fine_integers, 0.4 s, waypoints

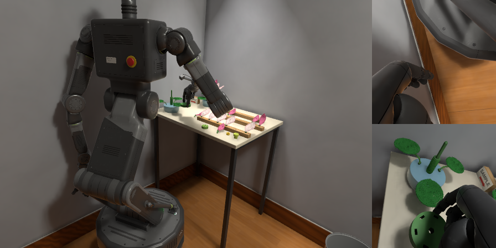R 358 -127 862, -11 14 -98, 78 63 0, 39, tips 15 8 125, 15 82 125, 7 43 67, -10 40 59, -21 39 53. L -154 288 415, -67 10 -73, -74 -3 67, 96, tips 15 12 123, 21 -106 124, 4 -106 125, -13 -107 122, -28 -104 102. Base. Camera -910 -615 1256, 87 33 -36, 37 -93 3
35821,-12725,86153,-12874,-26899,-1180,3938,1549,826,12461,1507,8198,12536,663,4331,6659,-975,4004,5928,-2109,3929,5346,-15399,28834,41541,18161,-18293,-8065,9600,1507,1202,12308,2108,-10568,12423,399,-10621,12529,-1252,-10690,12154,-2813,-10438,10221,0,0,0

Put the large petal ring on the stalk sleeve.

40910,-5701,91592,-10683,-27785,-948,2446,1612,2088,12423,1587,7041,12450,663,4331,6359,-978,4083,5776,-2109,4029,5146,-15388,28854,41537,18166,-18294,-8062,9600,1507,1202,12308,2108,-10565,12424,399,-10618,12530,-1252,-10691,12154,-2812,-10436,10222,8,12,-4
